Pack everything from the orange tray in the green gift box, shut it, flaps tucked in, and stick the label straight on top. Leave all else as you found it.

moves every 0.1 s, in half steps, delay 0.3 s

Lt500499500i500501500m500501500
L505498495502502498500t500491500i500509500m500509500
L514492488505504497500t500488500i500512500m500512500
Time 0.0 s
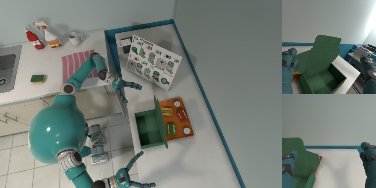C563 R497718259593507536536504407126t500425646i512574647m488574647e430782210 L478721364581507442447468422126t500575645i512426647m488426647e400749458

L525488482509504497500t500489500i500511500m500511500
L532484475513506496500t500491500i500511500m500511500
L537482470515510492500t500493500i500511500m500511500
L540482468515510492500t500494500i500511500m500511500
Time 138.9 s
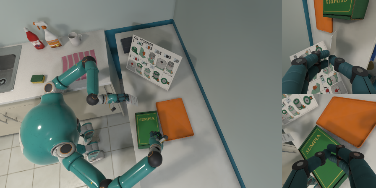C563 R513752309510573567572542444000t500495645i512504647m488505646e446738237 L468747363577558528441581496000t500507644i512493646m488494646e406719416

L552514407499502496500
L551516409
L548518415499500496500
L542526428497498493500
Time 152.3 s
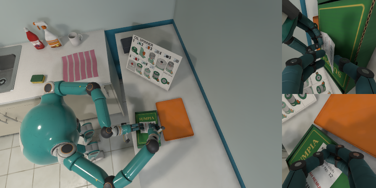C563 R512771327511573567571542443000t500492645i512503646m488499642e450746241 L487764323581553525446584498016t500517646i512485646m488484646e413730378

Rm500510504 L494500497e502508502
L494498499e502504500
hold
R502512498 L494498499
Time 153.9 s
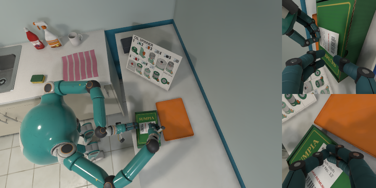C563 R512768327511573567571542443000t500492644i512502646m488506645e450745241 L477761327580553528446584496016t500517645i512485646m488484646e412727383

R465522502m500494498 L467470564500482502500e480446535
R484530501t500500501i500499500m500499501 L475476553500486500500e483460528
R496526499t500499501i500500501m500501501 L481480539502488500500
R498520500i500499500 L491492521
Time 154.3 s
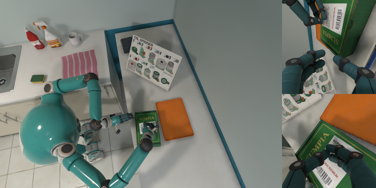C563 R502769328511573567571542443000t500494643i512502645m488505645e445742235 L469754341576553538447584489016t500517645i512484646m488484646e409717392

hold
Ri500499499
R498514502
R496498501 L500500500
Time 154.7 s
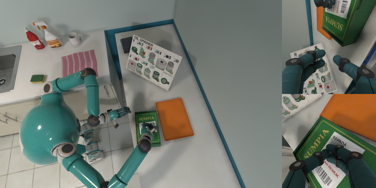C563 R502770328512572568571542443000t500492644i512502646m488501643e445743234 L466752346574553542448584487016t500517645i512484646m488484646e408714395

R490484500m500504503
R474484498
R456492495t500501500
R458506495m500499500
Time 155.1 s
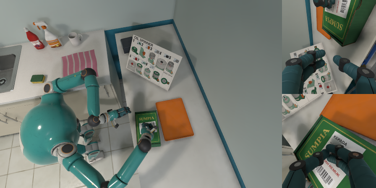C563 R501769328511573567571542443000t500493644i512502646m488504645e445742234 L466752346574553542447584487016t500517645i512484646m488484646e408714395

R470518499t500501500
R486522500
R496522499t500502500
hold
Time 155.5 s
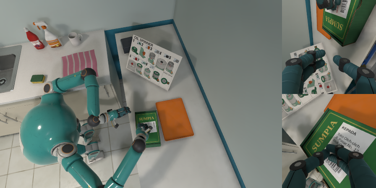C563 R492770327511573567571542443000t500493645i512502646m488504646e441740229 L466752346574553542448584487016t500517645i512484646m488484646e408714395

hold
Rt500502499
hold
R496512501
R496490499t500495500i500506501m500510503
R497464495t500482501i500514501m500517503
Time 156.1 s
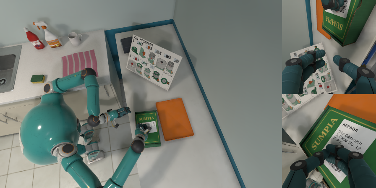C563 R492771327512572568571542443000t500493645i512502646m488500644e440740229 L466752346574553542448584487016t500517645i512484646m488484646e408714395

R494444477501502492500t500476501i500526501m500527502
R486442451504504487500t500478500
R478450434505504483500i500517500m500515500
R477458427505504481500t500495500
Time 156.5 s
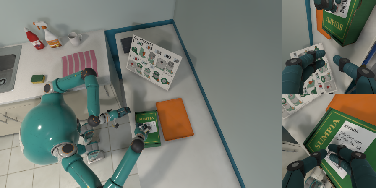C563 R491764325513573567571540443019t500479646i512514647m488515647e438738228 L466752347574553542447584487016t500517645i512484646m488484646e408714395

R476462425506506479500t500499500
R476462423506506479500
R476464423506506479500t500501500e393448472
R478464425505506481500
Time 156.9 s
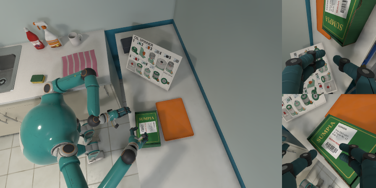C563 R487754309526567570574532441046t500467646i512530647m488530647e418724216 L466752346574553542447584487016t500517645i512484646m488484646e408714395

R482470434505504483500
R486478449504502487500t500501500e444508483
R492488472501502494500e474514488
hold
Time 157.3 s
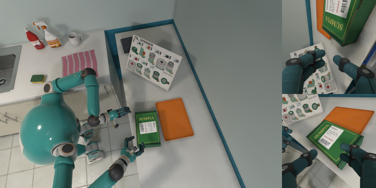C563 R482746293539559571576523439046t500467646i512531647m488530647e397716211 L466752346574553542448584487016t500517645i512484646m488484646e408714395

R500500500
hold
hold
hold
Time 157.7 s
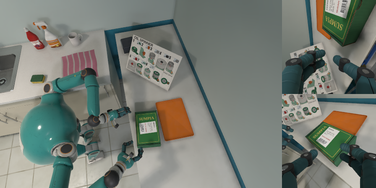C563 R481744290541557571576521438046t500468646i512531647m488530647e393718210 L466752346574553542448584487016t500517645i512484646m488484646e408714395

hold
hold
hold
hold
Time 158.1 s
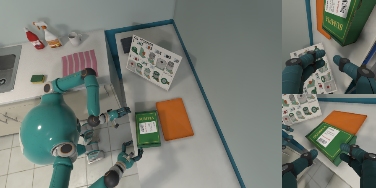C563 R481744290541558571576521438046t500468646i512531647m488530647e393718210 L466752346574553542448584487016t500517645i512484646m488484646e408714395

hold
hold
hold
hold
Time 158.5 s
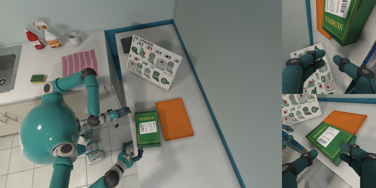C563 R481744290541558571576521438046t500468646i512531647m488530647e393718210 L466752346574553542448584487016t500517645i512484646m488484646e408714395

done
